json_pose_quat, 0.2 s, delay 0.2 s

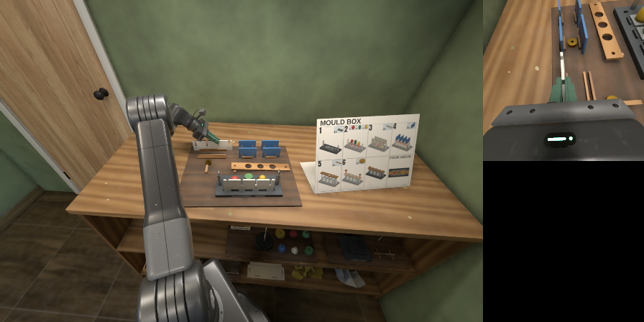R 618 -393 918, -42 -61 -67, -83 56 0, 5. Base. Head -34 42. Camera -98 -49 1489, 61 -42 -67, -57 -82 0
{"arm": {"position": [0.618, -0.393, 0.918], "rotation": [0.359, 0.430, -0.806, 0.190], "gripper": 0.005}, "base": [0.000, 0.000, 0.000], "head": [-0.601, 0.731]}

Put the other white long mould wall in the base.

{"arm": {"position": [0.610, -0.393, 0.973], "gripper": 0.000}}
